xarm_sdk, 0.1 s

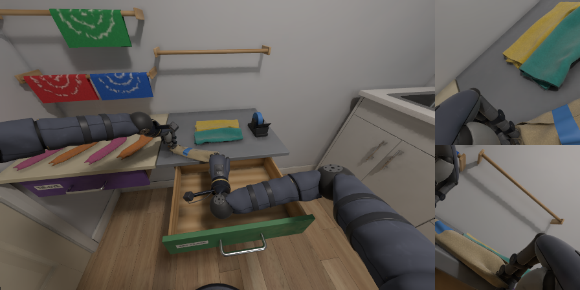R 573 16 811, 79 7 -61, 61 0 79, 2, tips 15 34 125, 24 54 127, 6 48 125, -10 42 57, -22 41 52. L 660 205 831, 7 -8 -99, -99 13 -8, 0, tips 15 -39 125, 22 -51 126, 4 -51 125, -13 -60 121, -28 -49 109. Base. Head 0 39. Camera 136 0 1255, 78 0 -63, 0 -100 0
right.set_servo_cartesian([573.4, 15.5, 811.1, 127.7, -2.5, 93.2])
right.set_gripper_position(16)
right.move_thumb(15.3, 34.0, 125.2)
right.move_index(23.9, 53.7, 126.7)
right.move_middle(5.8, 47.9, 124.7)
right.move_ring(-10.0, 42.0, 57.2)
right.move_little(-21.5, 41.3, 52.0)
left.set_servo_cartesian([659.6, 204.9, 830.9, -175.2, -3.9, -98.0])
left.set_gripper_position(0)
left.move_thumb(15.2, -38.8, 125.1)
left.move_index(21.8, -51.2, 125.9)
left.move_middle(4.2, -50.7, 125.4)
left.move_ring(-12.5, -60.4, 121.0)
left.move_little(-28.0, -48.9, 109.1)
base.move(0.0, 0.0, 0.0)
head.move(0.0, 39.0)

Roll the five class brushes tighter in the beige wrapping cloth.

right.set_servo_cartesian([574.5, 14.4, 819.5, 129.4, -2.7, 94.4])
right.set_gripper_position(0)
right.move_thumb(15.3, 45.7, 121.7)
right.move_index(22.2, 46.1, 124.4)
right.move_middle(5.6, 45.9, 123.7)
right.move_ring(-10.1, 42.2, 56.9)
right.move_little(-21.2, 41.3, 52.0)
left.set_servo_cartesian([654.4, 205.8, 836.4, -172.4, -4.0, -97.9])
left.move_thumb(16.3, -54.7, 119.6)
left.move_index(20.3, -41.0, 122.1)
left.move_middle(4.5, -46.5, 123.3)
left.move_ring(-12.5, -60.8, 120.9)
left.move_little(-27.9, -48.9, 109.1)
base.move(-0.1, 0.0, 0.0)
